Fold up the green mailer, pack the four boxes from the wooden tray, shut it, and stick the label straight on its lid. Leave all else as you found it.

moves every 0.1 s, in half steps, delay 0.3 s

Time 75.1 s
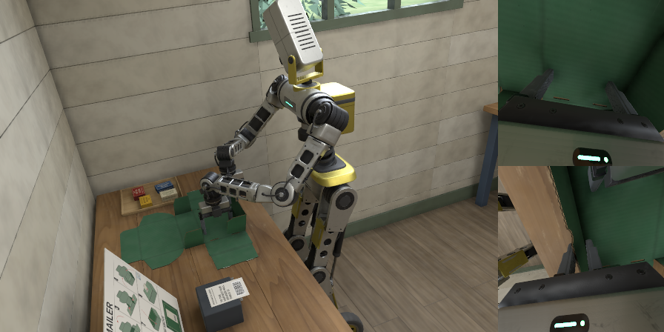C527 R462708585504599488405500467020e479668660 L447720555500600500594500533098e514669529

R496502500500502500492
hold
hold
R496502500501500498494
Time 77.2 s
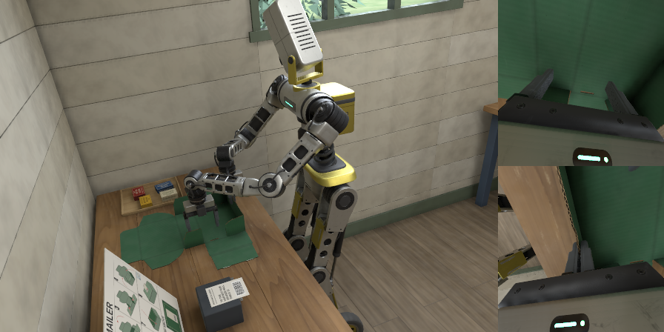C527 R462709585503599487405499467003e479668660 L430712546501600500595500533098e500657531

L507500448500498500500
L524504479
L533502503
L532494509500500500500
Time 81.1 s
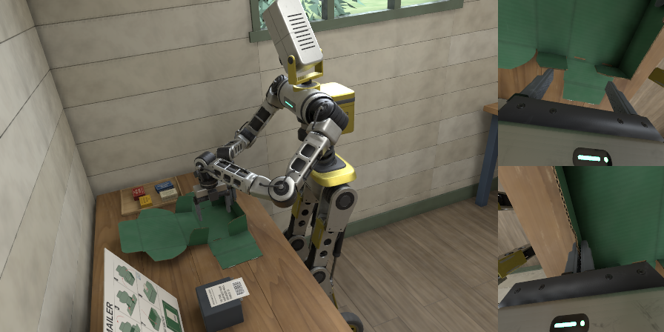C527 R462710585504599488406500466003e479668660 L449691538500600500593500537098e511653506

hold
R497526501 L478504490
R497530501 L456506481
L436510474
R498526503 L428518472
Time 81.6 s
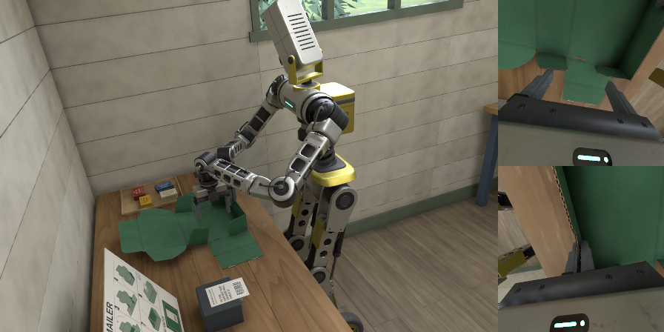C527 R462710585504599488406500466003e479668660 L448692538500600500593500537098e510653507

L443542478
L466564487
L485564494
L498550499
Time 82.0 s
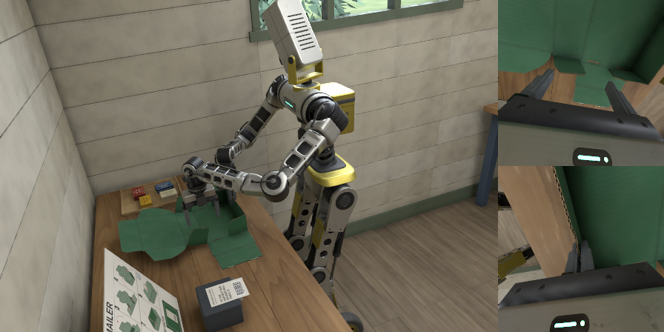C527 R462711585504599488406500466003e479669660 L435695533500600501593499537098e503649512

L510530503
L517512507
L519498507
L521486508500500500497
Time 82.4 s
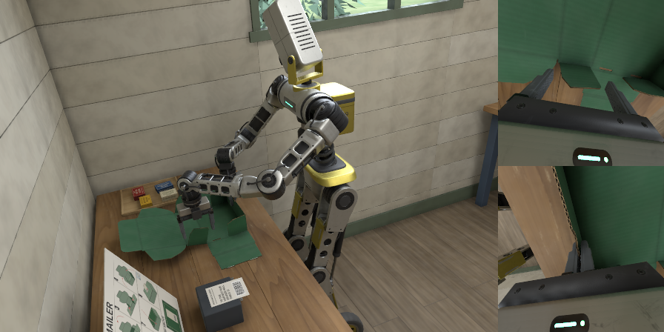C527 R462711585504599487406499466003e480669660 L433706532500600500593500537098e504652514

L524482510500500496500
L528480512503500490497
L530480513504500489500
L531486511505500487500
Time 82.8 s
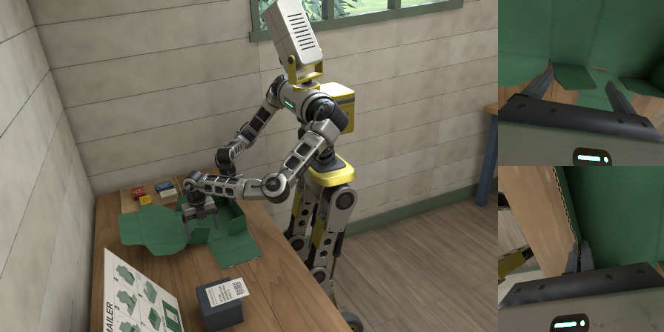C527 R462711585504599487406499466003e480669660 L438704534499600500593501537095e507653511

L521494508
hold
hold
hold
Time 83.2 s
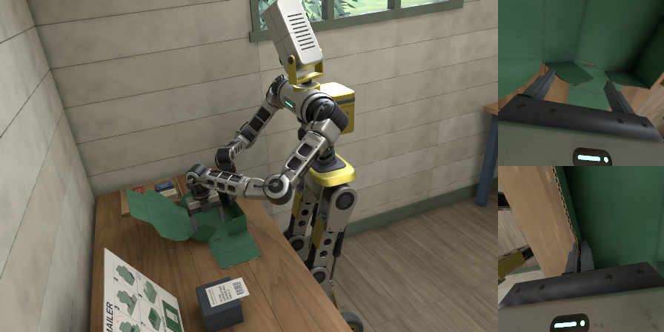C527 R462711585504599487406499466003e480669660 L444700536506600503593494537093e508653510

L520504509
L539502516500502496497
L549508519
L548516521501500498500
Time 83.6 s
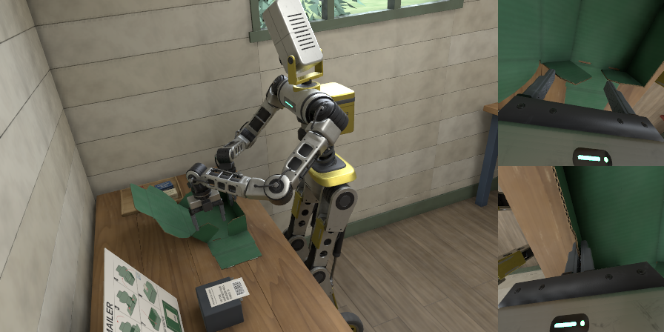C527 R462711585504599487406499466003e480669660 L444699536506600503593493537093e509654509

L539524516498500503500
L524530510497502510483
L513532505496500511500
L505530503497500510500
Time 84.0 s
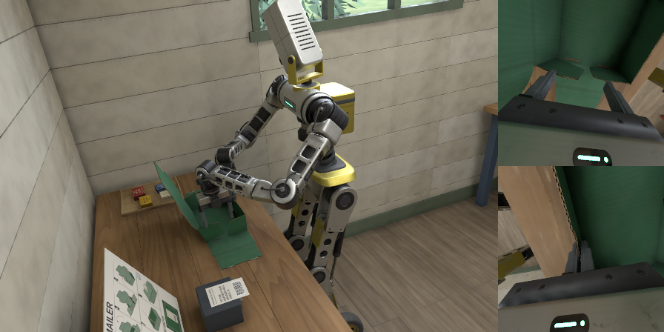C527 R462711585504599487406499466003e480669660 L454700541504600502593496537090e515658507

L503530502
L505530503498500499500
hold
hold
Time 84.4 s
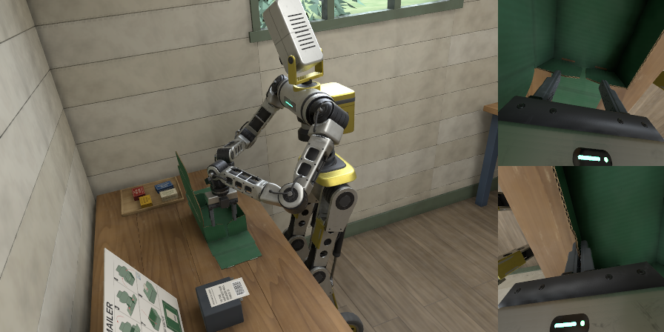C527 R462711585505599488406500466003e479668660 L456702541495600499593505536072e519659505

R500522504502504501540
R500522504502504501540
R499518502502504501540
R499502497499502502515
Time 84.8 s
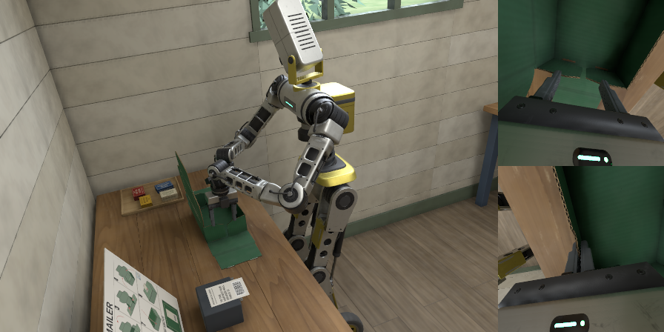C527 R462711585505599488406500466003e479669660 L456702541495600499593505536072e519659505

R499500497
hold
R494498503
R470484524
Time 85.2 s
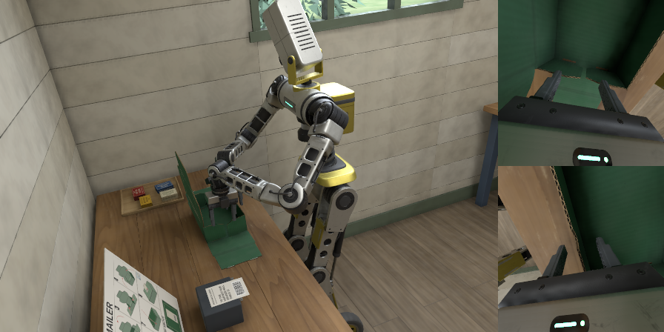C527 R462714585504599488406500467056e480669661 L456702541494600498593506536071e519660505

R446472549
R445478565
R458492568
R470498559
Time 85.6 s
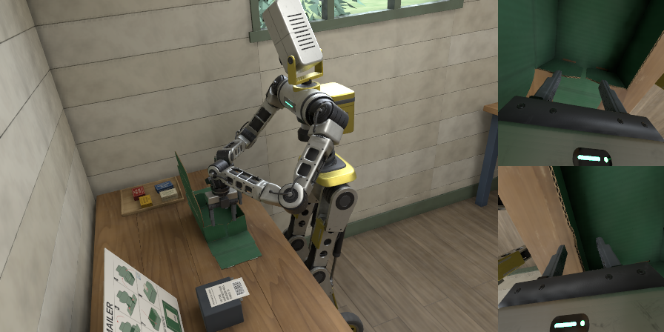C527 R458711589504599488405499467056e478667665 L455702541494600498593506536071e519660505

R480502546e509496533
R486504536
R490502524
R493502512
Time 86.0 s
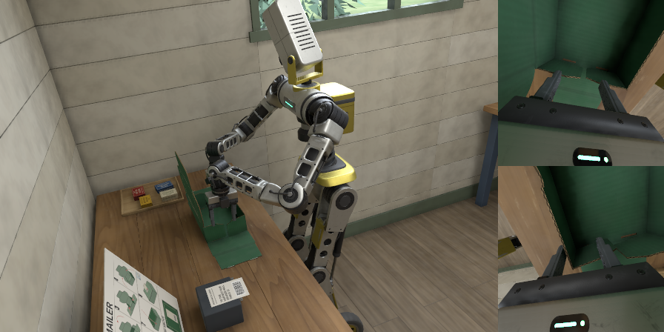C527 R450709602504599488406499467056e479664675 L455702541494600498593506536071e519660505

R500500496
R512494463
R524488435
R518490450
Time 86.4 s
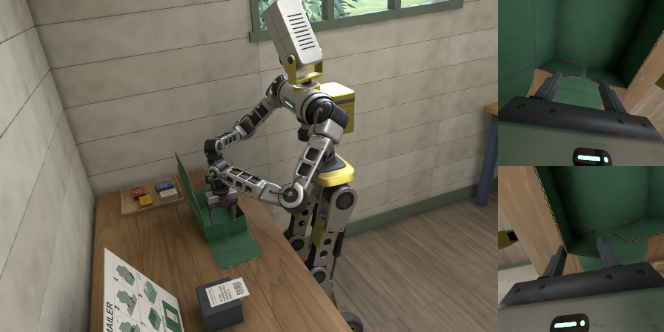C527 R448709607504599488405499467056e479664677 L455702541494600498593506536071e519660505

hold
hold
R498502499
hold
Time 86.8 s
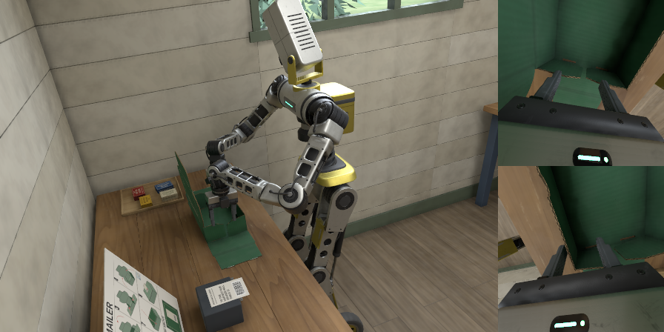C527 R452707598504599488405500467056e478665670 L455702541494600498593506536071e519660505

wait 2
R499504497
hold
R500502500
hold
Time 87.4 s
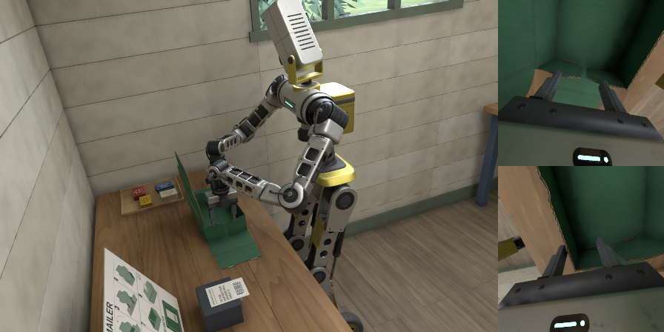C527 R452707598504599488405499467056e478665669 L455702541494600498593506536071e519660505

hold
R495478501499510502500
R489458507499518506495
R479452516498526508500
R472460523497534505491
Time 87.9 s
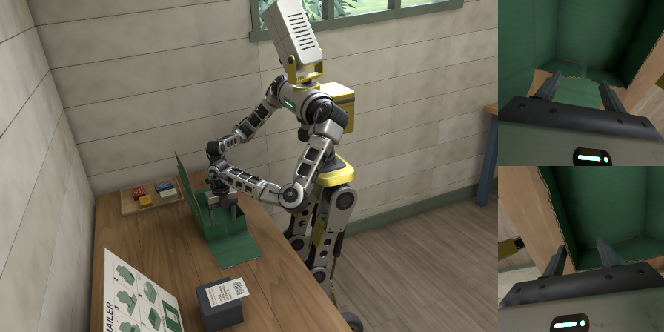C527 R452706598503599488405499470056e478665670 L455702541494600498593506536071e519660505

R466474531497536501500
R461488535498536499494
R457498537500536500500
R457504537500536500494
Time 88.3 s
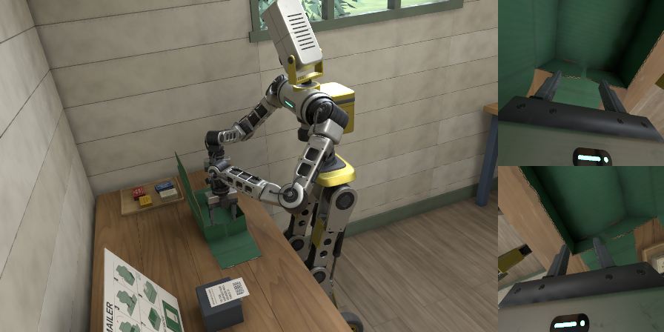C527 R446697603496599486400495493046e477663673 L455702541494600498593506536071e519660505

R459508538498536499500
R461510539498536499494
R462512541499536497500
R464516542499536497494
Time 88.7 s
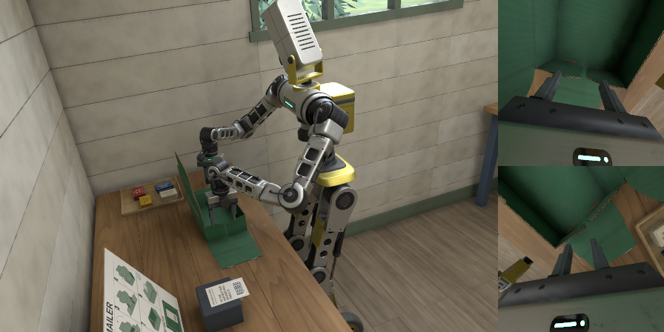C527 R438697611492599486402495520034e478663677 L455702541494600498593506536071e519660505

R466520543498536499500
R469520542500536500493
R469520542500536500500
R468522544499536497495
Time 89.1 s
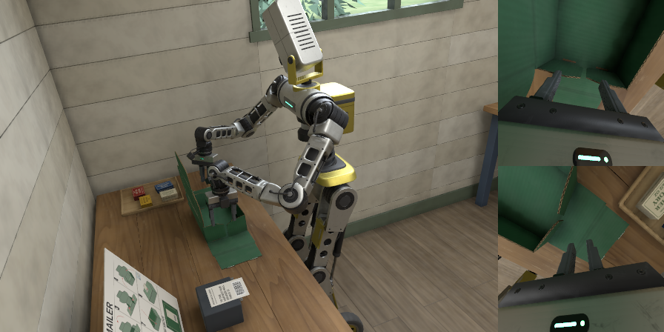C527 R430700620490599488411497546022e480663681 L455702541494600498593506536071e519660505

R468524544499536497500
R469524542498536499500
R471526541500536500500
R472530539500536500491
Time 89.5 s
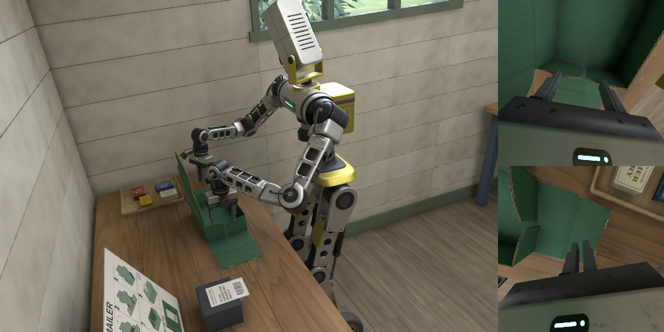C527 R423705630489599490427499569009e482663683 L455702541494600498593506536071e519660505

R474538536498536499500
R478544529498534499500
R485542521500528500500
R492534514500522500500
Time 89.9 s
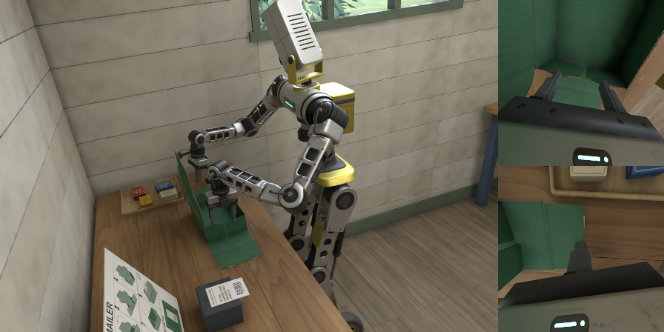C527 R417711639487599492449500586000e483664683 L455702541494600498593506536071e519660505

R496520507
hold
hold
hold
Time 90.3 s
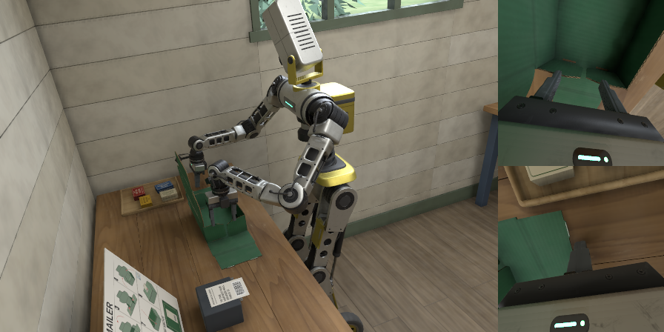C527 R415718642486599494464501593000e485666682 L455702541494600498593506536071e519660505

R501510494
R505518487
R507514481
R505504480
R506500482
R502492489
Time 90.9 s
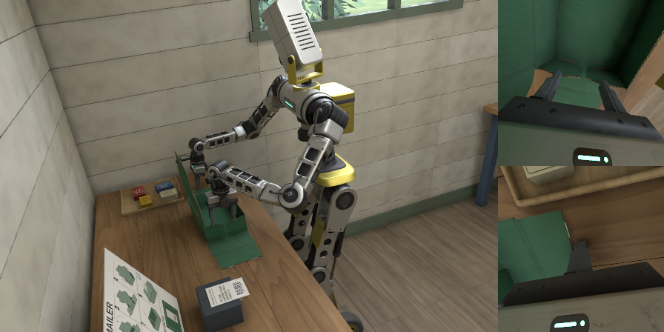C527 R416720641486599494463500593000e485667681 L455702541494600498593506536071e519660505

R505470484493498496500
R508446475487498495500
R514440460482496494500
R519448448481496493500
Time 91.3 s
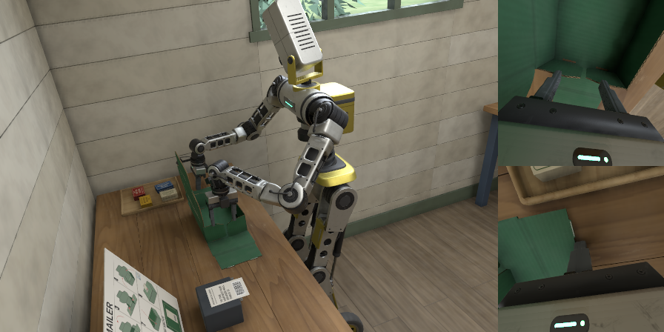C527 R416719639486599495464500593000e485667681 L455702542494600498593506536071e519660505

R518476450480498491500
R513504461478502490518
R510522471478502490500
R508514479479500492539
